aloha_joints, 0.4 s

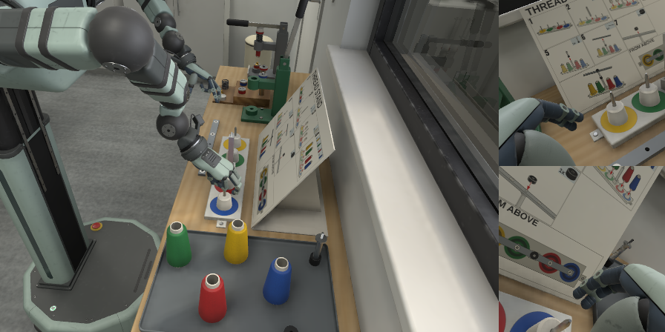R joints 105 18 42 114 52 44 29, 496 -140 847, 13 16 -98, 91 -41 6, 50, tips 12 8 105, 20 71 105, 5 70 106, -9 34 56. L joints 121 87 19 134 4 20 -65, 381 223 880, 6 -50 -86, -100 1 -7, 81, tips 13 11 103, 20 -89 104, 5 -89 105, -8 -34 56. Torso joints 756. Base. Camera 558 -787 1430, -1 78 -62, 100 6 7
[2.118, 1.524, 0.332, 2.333, 0.070, 0.354, -1.142, 1.00, 0.013, 0.011, 0.103, 0.020, -0.089, 0.104, 0.005, -0.089, 0.105, -0.008, -0.034, 0.056, 1.834, 0.319, 0.729, 1.983, 0.913, 0.760, 0.502, 0.62, 0.012, 0.008, 0.105, 0.020, 0.071, 0.105, 0.005, 0.070, 0.106, -0.009, 0.034, 0.056, 0.756, 0.000, 0.000, 0.000]

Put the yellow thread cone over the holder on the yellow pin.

[2.117, 1.521, 0.332, 2.335, 0.069, 0.357, -1.140, 1.00, 0.013, 0.010, 0.103, 0.020, -0.089, 0.104, 0.005, -0.089, 0.105, -0.008, -0.033, 0.056, 1.970, 0.506, 0.703, 2.121, 0.967, 0.791, 0.672, 0.75, 0.012, 0.003, 0.105, 0.020, 0.075, 0.105, 0.005, 0.076, 0.106, -0.009, 0.034, 0.056, 0.756, 0.000, 0.000, 0.000]
